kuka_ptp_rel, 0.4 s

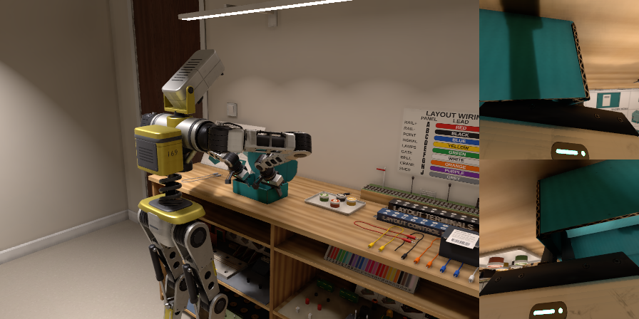R joints 84 42 -117 113 35 -62 96, 472 -168 34, 54 -2 -84, 4 100 1, 9. L joints 70 21 -102 99 30 -81 84, 486 60 24, 60 11 -79, 7 98 19, 20. Torso joints 471. Base. Camera -851 -1157 647, 70 66 -26, 68 -73 -1

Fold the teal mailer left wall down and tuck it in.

R: PTP_REL {A1 0.04, A2 0.03, A3 0.01, A4 0.03, A5 0.05, A6 -0.01, A7 -0.03}
R: GRIP(6.3)
L: PTP_REL {A1 -0.08, A2 -0.08, A3 0.00, A4 -0.08, A5 -0.18, A6 -0.16, A7 0.21}
L: GRIP(14.7)
